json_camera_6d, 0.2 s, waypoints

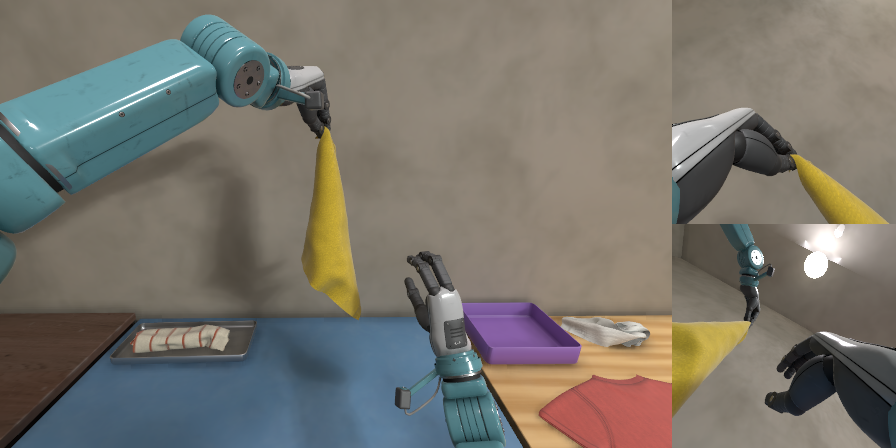R 132 84 538, -27 -52 81, 7 -85 -52, 34, tips 15 23 124, 21 71 125, 4 72 125. L -24 -162 529, 25 48 84, -25 87 -42, 0, tips 15 -39 125, 22 -50 125, 4 -49 127. Base. Head 0 17. Camera 1317, 0 -96 -30
{"right": {"position": [0.132, 0.084, 0.538], "rotation": [-0.961, 0.080, -0.264, 0.071, -0.852, -0.518], "gripper": 0.034, "thumb": [0.015, 0.023, 0.124], "index": [0.021, 0.071, 0.125], "middle": [0.004, 0.072, 0.125]}, "left": {"position": [-0.024, -0.162, 0.529], "rotation": [0.935, 0.106, -0.339, -0.252, 0.870, -0.423], "gripper": 0.000, "thumb": [0.015, -0.039, 0.125], "index": [0.022, -0.050, 0.125], "middle": [0.004, -0.049, 0.127]}, "base": [0.000, 0.000, 0.000], "head": [0.002, 0.299]}

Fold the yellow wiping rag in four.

{"right": {"position": [0.139, 0.090, 0.523], "rotation": [-0.927, 0.112, -0.357, 0.087, -0.864, -0.496], "gripper": 0.034, "thumb": [0.015, 0.022, 0.125], "index": [0.021, 0.071, 0.125], "middle": [0.004, 0.072, 0.125]}, "left": {"position": [-0.027, -0.153, 0.505], "rotation": [0.892, 0.136, -0.430, -0.327, 0.852, -0.409], "gripper": 0.000, "thumb": [0.017, -0.058, 0.119], "index": [0.020, -0.039, 0.122], "middle": [0.005, -0.041, 0.123]}, "base": [0.000, 0.001, 0.000], "head": [0.002, 0.308]}
